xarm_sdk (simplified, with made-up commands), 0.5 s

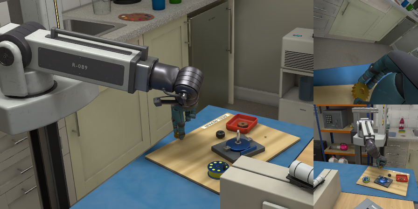R 417 245 44, 0 -1 -100, -72 70 -1, 25, tips 15 26 122, 25 66 123, 6 66 121, -8 28 66, -17 30 58. Camera 1248 -819 751, -59 69 -41, 77 63 -6
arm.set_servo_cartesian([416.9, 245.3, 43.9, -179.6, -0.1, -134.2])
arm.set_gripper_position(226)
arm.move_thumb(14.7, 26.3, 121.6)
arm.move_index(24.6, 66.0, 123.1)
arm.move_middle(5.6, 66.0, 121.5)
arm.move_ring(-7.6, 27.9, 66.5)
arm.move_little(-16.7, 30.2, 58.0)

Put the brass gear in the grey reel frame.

arm.set_servo_cartesian([460.6, 257.4, 89.2, -179.5, -0.1, -135.2])
arm.set_gripper_position(87)
arm.move_thumb(17.3, 42.8, 116.3)
arm.move_index(21.6, 52.3, 120.2)
arm.move_middle(6.4, 61.5, 120.5)
arm.move_ring(-8.6, 28.2, 62.7)
arm.move_little(-16.2, 31.1, 57.4)
